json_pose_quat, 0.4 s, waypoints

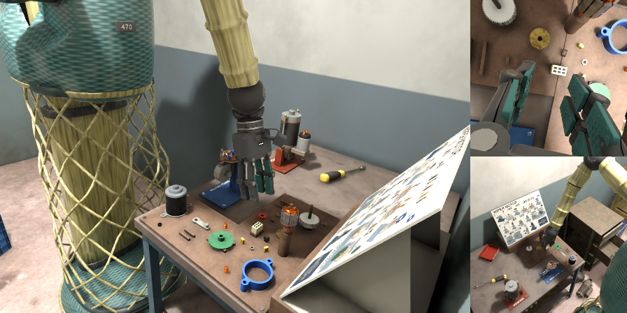R 659 45 107, 28 -4 -96, -9 -100 2, 44. Base. Camera 1003 -466 490, -57 69 -43, 75 66 6
{"arm": {"position": [0.659, 0.045, 0.107], "rotation": [0.014, 0.989, -0.043, 0.140], "gripper": 0.044}, "base": [0.000, 0.000, 0.000]}

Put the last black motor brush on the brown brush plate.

{"arm": {"position": [0.713, 0.019, 0.060], "rotation": [0.018, 0.965, -0.058, 0.256]}}
